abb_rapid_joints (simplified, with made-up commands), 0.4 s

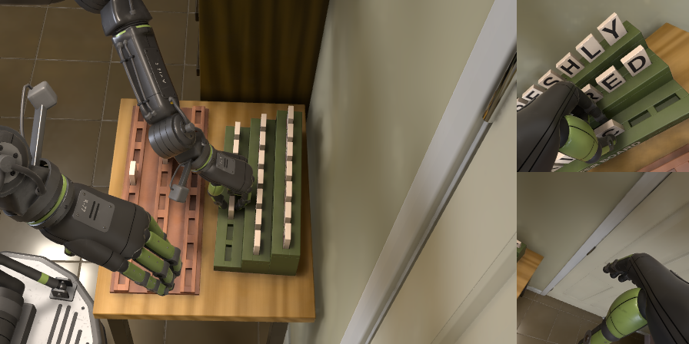R joints 106 46 -73 116 77 -98 67, 454 -158 489, 0 0 -100, 100 0 0, 96, tips 15 -12 123, 21 106 124, 4 106 125, -13 107 122, -28 104 102. L joints 63 38 -101 86 23 -51 88, 545 189 51, 3 0 -100, -100 -9 -3, 6, tips 15 -31 124, 16 -58 126, 6 -45 62, -10 -43 56, -22 -42 51. Torso joints 451. Base. Camera 614 -509 1235, -2 55 -83, 99 13 6
T_ROB_R: MoveAbsJ [105.6,45.9,-72.7,116.4,77.5,-97.9,67.5], v10, fine, tool0;
T_ROB_R: g_MoveTo 96.0;
T_ROB_R: Set_thumb [15.0,-12.0,123.1];
T_ROB_R: Set_index [21.1,105.6,124.2];
T_ROB_R: Set_middle [3.9,106.3,125.3];
T_ROB_R: Set_ring [-12.5,106.7,121.6];
T_ROB_R: Set_little [-28.1,104.4,102.2];
T_ROB_L: MoveAbsJ [63.2,37.5,-101.3,86.0,23.2,-50.7,87.5], v10, fine, tool0;
T_ROB_L: g_MoveTo 6.0;
T_ROB_L: Set_thumb [15.3,-30.6,123.9];
T_ROB_L: Set_index [15.7,-58.0,125.8];
T_ROB_L: Set_middle [6.4,-45.2,62.4];
T_ROB_L: Set_ring [-10.0,-42.9,55.8];
T_ROB_L: Set_little [-21.8,-41.6,51.0];
Set_torso [451.4];
Set_base [0.0,0.0,0.0];

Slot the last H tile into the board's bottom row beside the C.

T_ROB_R: MoveAbsJ [105.6,45.8,-72.7,116.3,77.4,-97.9,67.4], v10, fine, tool0;
T_ROB_L: MoveAbsJ [63.6,38.0,-101.2,86.9,23.7,-51.2,87.2], v20, fine, tool0;
T_ROB_L: g_MoveTo 6.9;
T_ROB_L: Set_thumb [15.3,-32.6,123.9];
T_ROB_L: Set_index [14.8,-64.5,125.2];
T_ROB_L: Set_middle [6.5,-45.2,65.9];
T_ROB_L: Set_ring [-9.9,-41.9,58.9];
T_ROB_L: Set_little [-21.8,-40.6,53.0];
